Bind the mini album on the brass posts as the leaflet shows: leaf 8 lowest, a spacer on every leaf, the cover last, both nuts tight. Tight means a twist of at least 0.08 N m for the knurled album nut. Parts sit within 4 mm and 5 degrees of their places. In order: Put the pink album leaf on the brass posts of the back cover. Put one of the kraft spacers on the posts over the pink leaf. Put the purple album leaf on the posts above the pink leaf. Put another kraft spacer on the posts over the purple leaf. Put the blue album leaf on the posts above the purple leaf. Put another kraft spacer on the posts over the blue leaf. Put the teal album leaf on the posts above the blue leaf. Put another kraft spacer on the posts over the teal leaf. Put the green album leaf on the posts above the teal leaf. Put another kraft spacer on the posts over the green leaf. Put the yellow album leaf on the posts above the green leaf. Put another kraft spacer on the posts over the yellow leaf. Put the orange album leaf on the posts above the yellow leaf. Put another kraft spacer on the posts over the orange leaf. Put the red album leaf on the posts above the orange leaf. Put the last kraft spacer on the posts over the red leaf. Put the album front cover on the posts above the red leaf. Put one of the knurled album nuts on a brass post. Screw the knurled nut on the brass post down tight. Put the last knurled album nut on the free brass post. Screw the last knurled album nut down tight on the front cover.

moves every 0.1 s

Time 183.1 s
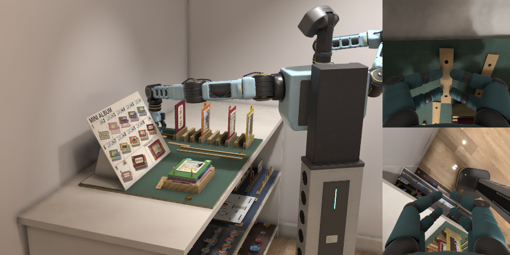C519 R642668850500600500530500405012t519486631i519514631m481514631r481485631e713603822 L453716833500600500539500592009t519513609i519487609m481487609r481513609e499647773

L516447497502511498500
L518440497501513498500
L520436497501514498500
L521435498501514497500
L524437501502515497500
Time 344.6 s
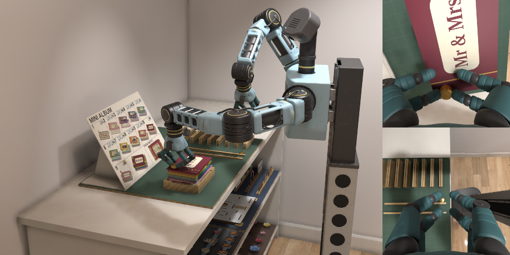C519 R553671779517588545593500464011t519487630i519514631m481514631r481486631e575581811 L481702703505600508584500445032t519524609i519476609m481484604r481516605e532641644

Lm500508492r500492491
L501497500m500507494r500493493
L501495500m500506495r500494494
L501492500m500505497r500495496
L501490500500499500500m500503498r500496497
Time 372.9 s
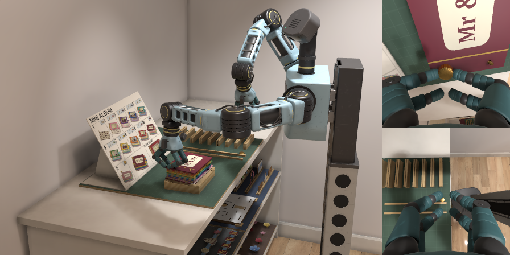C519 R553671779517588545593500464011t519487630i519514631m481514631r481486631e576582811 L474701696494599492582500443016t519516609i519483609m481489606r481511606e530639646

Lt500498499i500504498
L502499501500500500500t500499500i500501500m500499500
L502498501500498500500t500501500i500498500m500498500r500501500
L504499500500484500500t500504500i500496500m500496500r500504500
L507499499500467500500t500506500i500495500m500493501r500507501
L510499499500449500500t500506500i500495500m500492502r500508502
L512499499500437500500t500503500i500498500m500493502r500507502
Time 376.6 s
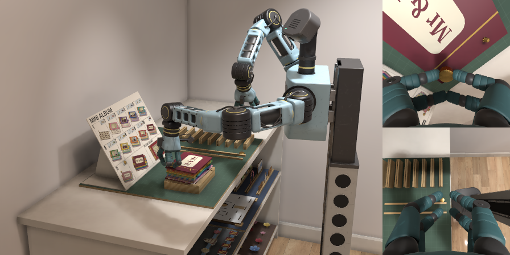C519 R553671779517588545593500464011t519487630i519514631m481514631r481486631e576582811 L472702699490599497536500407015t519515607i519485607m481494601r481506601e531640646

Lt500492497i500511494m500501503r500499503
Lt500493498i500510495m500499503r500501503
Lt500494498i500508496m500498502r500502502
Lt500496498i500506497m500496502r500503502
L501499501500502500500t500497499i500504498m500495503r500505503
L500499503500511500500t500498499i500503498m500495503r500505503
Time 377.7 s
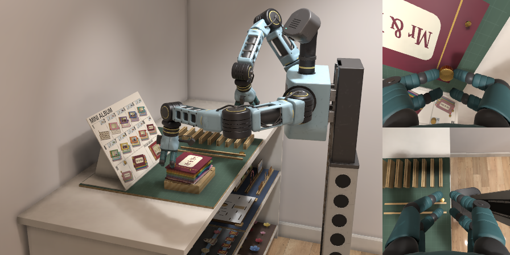C519 R553671779517588545593500464011t519487630i519514631m481514631r481486631e576582811 L472701702490599502486501401017t519516609i519483609m481487607r481514607e531639646

L504499510500552500500t500494497m500504498r500496498
L506499509500552500500i500507496
L507499509500552501500t500495497
L508499508500553501500i500506496m500499500r500500501
L509499507500553500500t500496498i500505497r500501501
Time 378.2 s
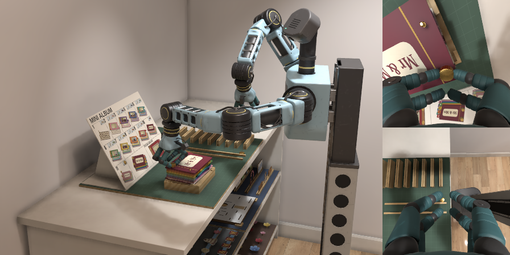C519 R553671779517588545593500464011t519487630i519514631m481514631r481486631e576582812 L474701705494599508420500440016t519516609i519484609m481490606r481510606e531640646

L510499506500553500500t500497498i500504497m500498501r500502501e498498502
L511499505500552500500t500497499i500504498m500498501r500502501
L511499503500552500500r500502501
L511499501499552500500i500504497r500501500
L511499500499553500500t500496498i500505497m500501500
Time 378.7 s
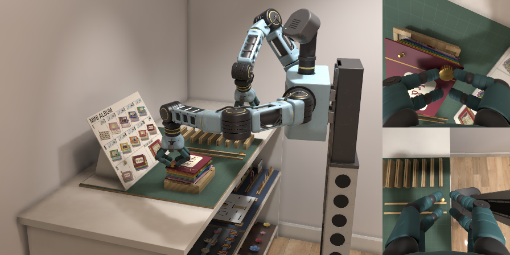C519 R553671779517588545593500464011t519487630i519514631m481514631r481486631e576582812 L477701706501599510401500513016t519516609i519484609m481488607r481512607e530640646

L511499499500553500500m500501500r500499499
L511499497500553500500
L510499496500552500500
L509499495499552500500
L508499494499553500500
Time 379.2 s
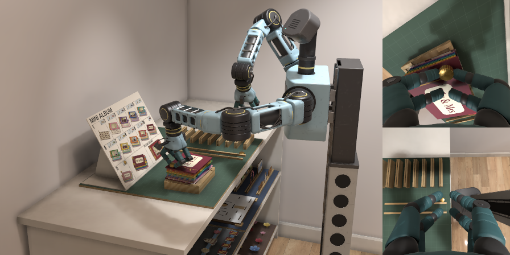C519 R553671779517588545593500464011t519487630i519514631m481514631r481486631e576582812 L481701704508599507439500579016t519516609i519484609m481489607r481511606e530641646

L507499493499553500500e499496501
L505499492500553500500t500497499m500499500r500501501
L504499492500552500500i500505497
L503499492499552500500t500498499
L501499492499553501500
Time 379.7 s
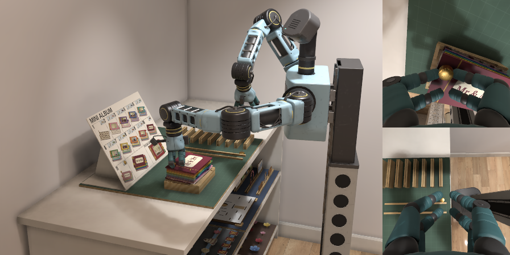C519 R553671779517588545593500464011t519487630i519514631m481514631r481486631e576582812 L482701700510599499512500599016t519516609i519483609m481488607r481512607e530640646

L500499492499553500500i500504497
L498499492500553500500
L497499493500553500500i500505497
L496499494500553501500
L495499495499553501500
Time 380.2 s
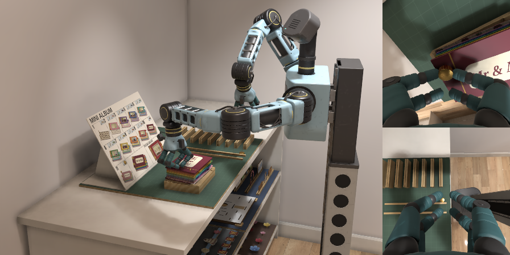C519 R553671779517588545593500464011t519487630i519514631m481514631r481486631e576582812 L480701697506600493578500562016t519516609i519483609m481488607r481512607e530640646

L494499496499552501500
L493499497499552500500e499496501
L493499499500553500500
L493499501500553500500
L493499502500551500500
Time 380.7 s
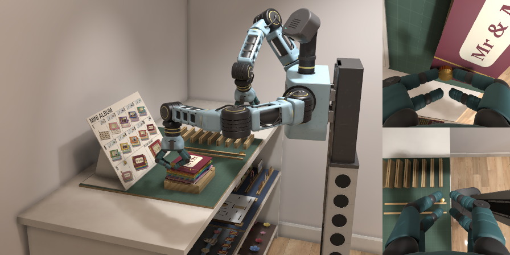C519 R553671779517588545593500464011t519487630i519514631m481514631r481486631e576582811 L476701696499600490599500489016t519516609i519483609m481488607r481512607e530639646

L494499503500545501500
L496499503500536501500
L498499503500523501500
hold
hold
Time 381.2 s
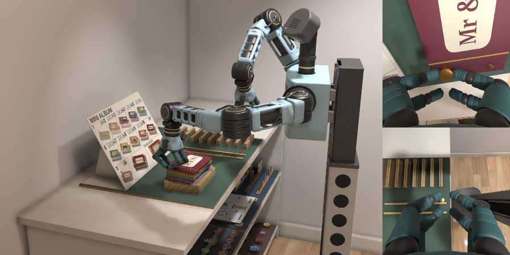C519 R553671779517588545593500464011t519487630i519514631m481514631r481486631e576582811 L474701697494600492583501444016t519516609i519483609m481488607r481512607e530639646

hold
hold
L501499500500501500500i500504498
L502498500500499500500t500499500i500501500
L504498500500486500500t500501500i500499500m500499500r500501500
L506498499500469500500t500504500i500496500m500496500r500504500
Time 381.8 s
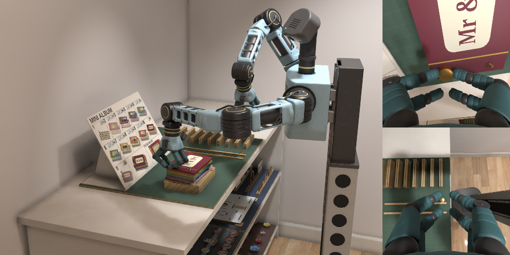C519 R553671779517588545593500464011t519487630i519514631m481514631r481486631e576582811 L474701697494600492585501447018t519516610i519482609m481488607r481512607e530639646

L509499498500451500500t500506499i500495499m500493500r500507500
L511499499500438500500i500494499m500493501r500507501e498499502
L512499501500431500500i500498500m500494502r500506502e498499503
L512499503500428500500e497498503
L512500505500428499500
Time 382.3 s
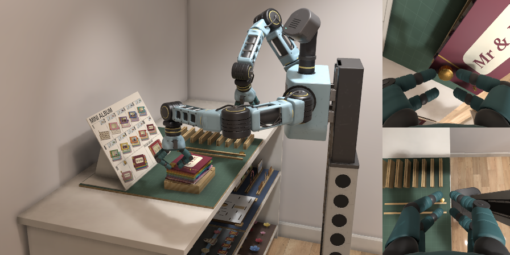C519 R553670779517588545593500464011t519487630i519514631m481514631r481486631e576582811 L478701696502600491595500530029t519522609i519477609m481480608r481520609e530639647

L511499507500428499500
L510499509500428499500r500501500
L508499511500427500500
L504499512499427500500m500499500
L502499513500427500500
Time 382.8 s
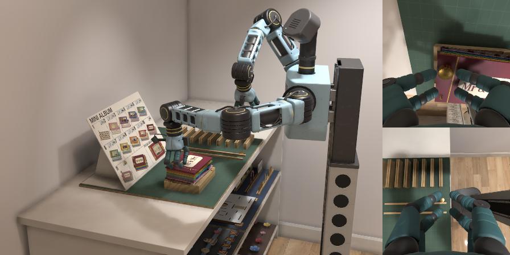C519 R553671779517588545593500464011t519487630i519514631m481514631r481486631e576582811 L482701700510600498519500598028t519522609i519478609m481479609r481522609e530640647

L499499512500428500500
L498499512500428500500e500500500
L495499510500427500500e500499500
L493499509500427500500e500499500
L491500507500427500500e499499501
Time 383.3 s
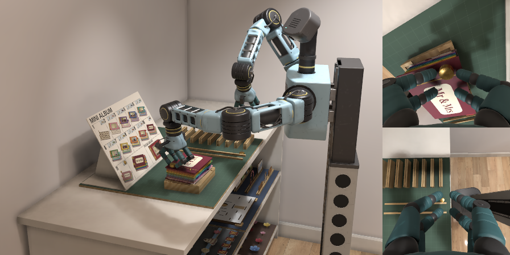C519 R553670779517588545593500464011t519487630i519514631m481514631r481486631e575581811 L480701705507600508422500563028t519522609i519478609m481478609r481522609e530640646

L490499505500428500500e500500500
L490499502500428500500e500497499
L490499500500427500500
L490499498500427500500
L491499496500427500500
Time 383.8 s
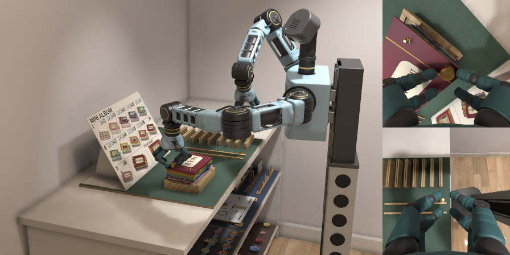C519 R553671779517588545593500464011t519487630i519514631m481514631r481486631e576582812 L475701705497600509408501462028t519522609i519478609m481478609r481522609e531640646

L493499493500428500500
L494499491500428500500
L496499490500428501500
L498499490500429500500t500495500i500505500m500505500r500495500
L501499491500437500500
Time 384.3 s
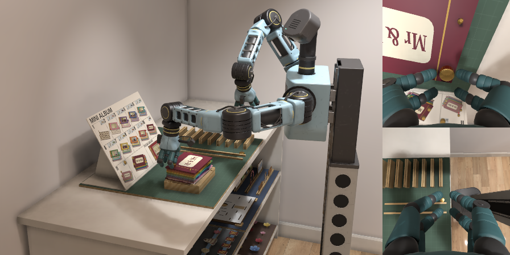C519 R553671779517588545593500464011t519487630i519514631m481514631r481486631e576582812 L472701702490599502489501401026t519521609i519479609m481479609r481521609e531640646

L502499492499448500500t500495500i500505500r500495500e498497502
L502500495499467500500r500498500
Lt500497498i500505497m500505497r500495497
L502500500500495500500t500492494i500512491m500512492r500489492
Lt500489491i500517486m500516487r500484487
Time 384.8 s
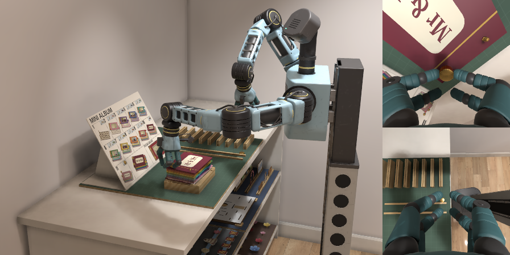C519 R553671779517588545593500464011t519487630i519514631m481514631r481486631e576582811 L472701699491600496536500407017t519517608i519484608m481487606r481513606e530639646

Lt500491493i500514489m500511492r500489492
Lt500490495i500514491m500505499r500494498
Lt500492496i500512492m500501502r500499501
Lt500493497i500511494m500500502r500500502
L501498501t500494497i500510494m500499501r500501501
Lt500495498i500508496m500498502r500502502
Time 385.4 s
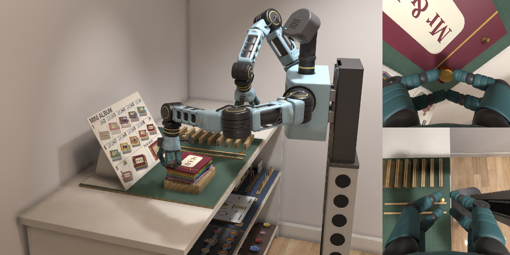C519 R553671779517588545593500464011t519487630i519514631m481514631r481486631e576582812 L472702699491600497536500407015t519516608i519484609m481493604r481507604e530639646

L501497501t500496498i500507496m500497502r500503502
Lt500496498i500506496m500496502r500503502
Lt500497499i500505497m500497502r500503502
Lm500497502
hold
Lm500499500
L501499501t500496498
hold
L501499502500505500500i500506496m500501500
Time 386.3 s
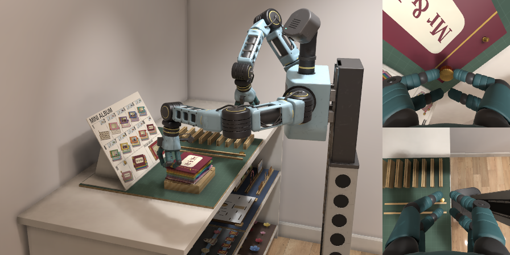C519 R553671779517588545593500464011t519487630i519514631m481514631r481486631e576582811 L472701699491600497536500407017t519517609i519484609m481488606r481511607e530639646

L500499503500515500500
L499499506500528500500
L499498508500540500500
L500498509500548500500
L501498510500551500500
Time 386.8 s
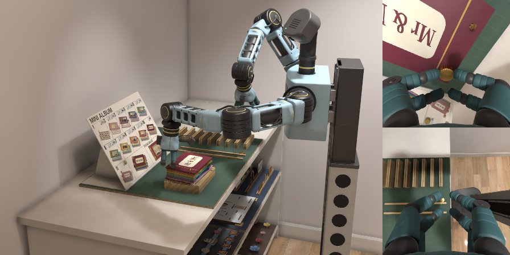C519 R553670779517588545593500464011t519487630i519514631m481514631r481486631e576582811 L472701701490600501495500400017t519517609i519484609m481489606r481511607e530640646

L503498510500552500500
L504498510500552500500
L506499509500553500500e499498501
L507499509500553500500i500505497m500499500
L508498508500553500500
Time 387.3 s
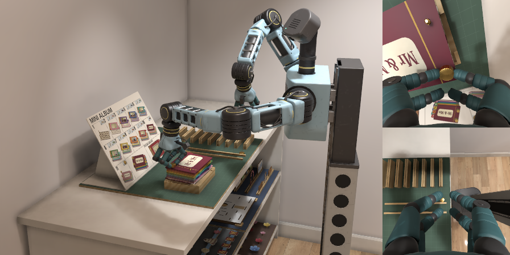C519 R553670779517588545593500464011t519487630i519514631m481514631r481486631e576582812 L473701705494600507426500433017t519517609i519484609m481489606r481511607e530640646

L509498507500552500500
L510498505500552500500
L510499503500552500500
L511499502500553500500
L511498501500553500500
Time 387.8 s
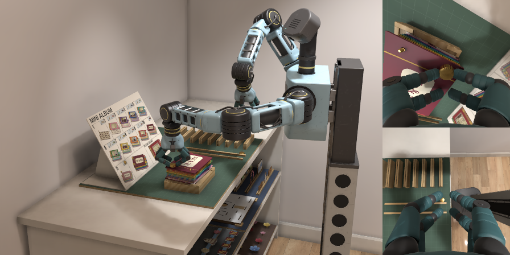C519 R553671779517588545593500464011t519487630i519514631m481514631r481486631e576582812 L477701706501599510400500504016t519516609i519484609m481488607r481511607e530641646

L510498499500553500500
L510499498500552500500
L509499496500552500500e499497501
L508499495500553500500r500501500
L507498494500553500500t500498499
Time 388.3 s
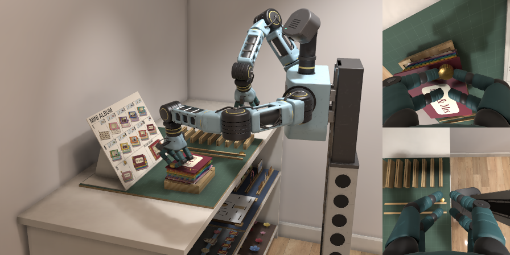C519 R553671779517588545593500464011t519487630i519514631m481514631r481486631e576582812 L481701705508599507432500573016t519516609i519483610m481488607r481511607e530640646

L506498494499553500500
L505498493499552501500
L503499492500553501500
L502499492500553500500
L501499492500553500500
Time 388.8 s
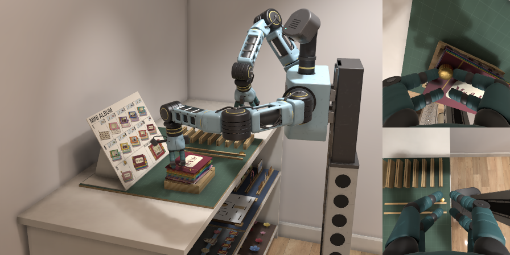C519 R553670779517588545593500464011t519487630i519514631m481514631r481486631e576582812 L482701701510599500503500600017t519516609i519483610m481488607r481512607e530641646

L499499493499553500500
L498499493499553501500
L497498494499553501500e499496501
L496498494500553500500e499495501
L495498495500553500500
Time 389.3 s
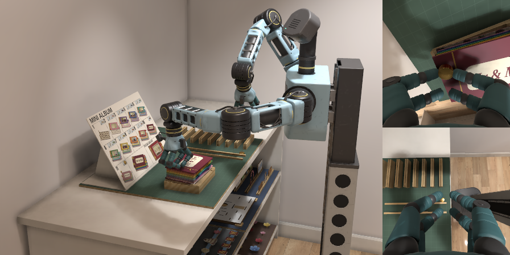C519 R553670779517588545593500464011t519487630i519514631m481514631r481486631e576582812 L481701697507599493572500569017t519516609i519482610m481488607r481512607e530640646

L493499497500553500500i500508495r500499500
L492499499500553501500i500509494
L492499502500553501500m500501500
L492499505500553501500t500499500i500505498m500497502r500503502
L493498508500553500500i500506498
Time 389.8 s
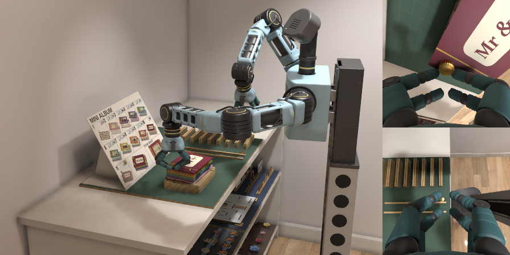C519 R553670778517588545593500464011t519487630i519514631m481514631r481486631e576582812 L477701694500600490600500500017t519515609i519482610m481488607r481511607e531639646

L496498509499538500500t500499500m500497502r500503502
L500498510499522500500i500506497
Li500506497
hold
Li500505496
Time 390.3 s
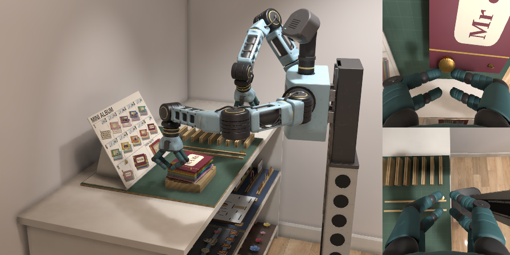C519 R553671779517588545593500464011t519487630i519514631m481514631r481486631e576582812 L475701695497599490594500467013t519514609i519485610m481486609r481514609e530639647

hold
hold
L502498501500500500500
hold
hold
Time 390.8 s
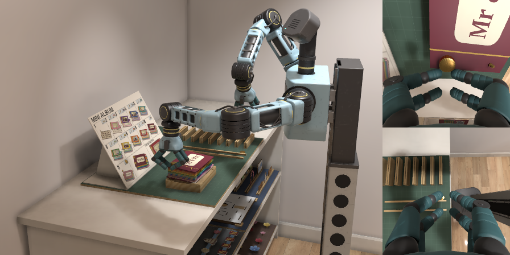C519 R553671779517588545593500464011t519487630i519514631m481514631r481486631e576582812 L475701695497599490594499467012t519514609i519486609m481486609r481514609e530640646

L502499502i500504496
hold
Lt500508500i500493499m500493500r500508500
L500499498i500490501
L500497497t500507500i500489502m500493500r500507500
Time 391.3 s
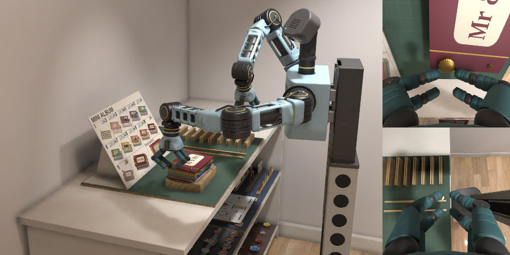C519 R553671779517588545593500464011t519487630i519514631m481514631r481486631e576582812 L475701695497599490594500467023t519521609i519482607m481480609r481520609e530640647

L500494497t500504500i500492502m500495500r500505500
L501489499500498500500
L502483500500493501500
L504481500501486501500
L506485500501474500500
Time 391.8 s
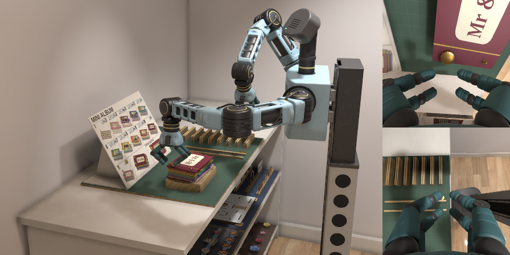C519 R553671779517588545593500464011t519487630i519514631m481514631r481486631e576582811 L475696694497600491597501477032t519524609i519476609m481476609r481524609e531638646

L508492501500462500500
L510497503500448500500
L512499505500437500500
L513499508500431500500
Re499501499 L512499510500428500500e498499503
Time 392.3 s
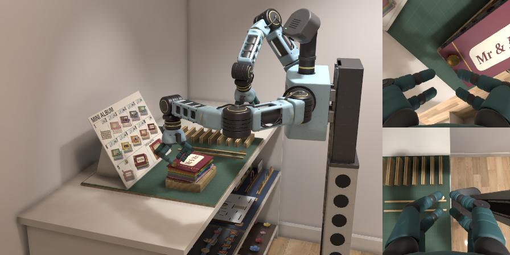C519 R553671779517588545593500464011t519487630i519514631m481514631r481486631e576582811 L479695696505600492583500556032t519524609i519476609m481476609r481524609e531638646

L510499512500428500500
L508499513500427500500
L506499513500427499500
L504500514500427499500
L501499514500428500500
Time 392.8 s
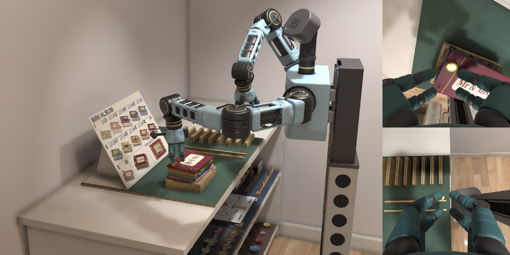C519 R553671779517588545593500464011t519487630i519514631m481514631r481486631e576582811 L482695701510600501490500599032t519524609i519476609m481476609r481524609e530639646

L499499514500428500500
L497499513500428500500e499498501
L495499512500428500500e499498500
L493499510500427500500e500498501
L491499507500427500500e499499502
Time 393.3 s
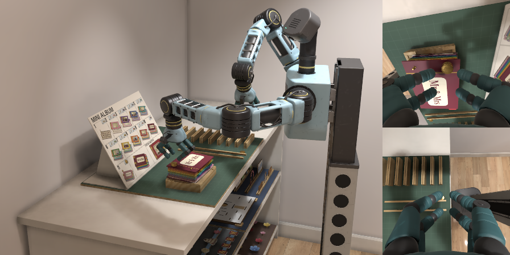C519 R553671779517588545593500464011t519487630i519514631m481514631r481486631e576581811 L479695706504600508408501538032t519524609i519476609m481476609r481524609e530639647

L490499505500427500500e499499501
L490499502500428500500e499497502
L491499500500428500500
L492499498500428500500
L493499496500427501500
